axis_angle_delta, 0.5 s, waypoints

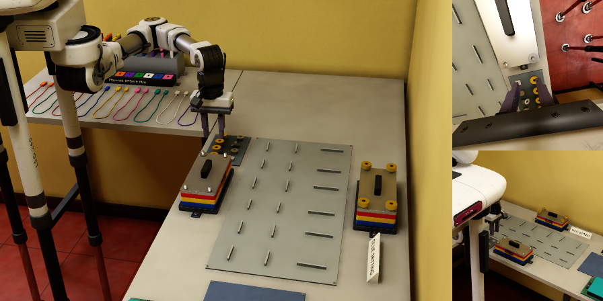R 575 53 105, 0 -1 -100, -99 11 -1, 33. Base. Camera 826 -1415 929, -13 85 -51, 99 12 -4

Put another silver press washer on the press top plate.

position: 4.4 6.7 -4.5; rotation: 0.44 0.81 -0.39 0.3
base: 0.0 0.0 0.0
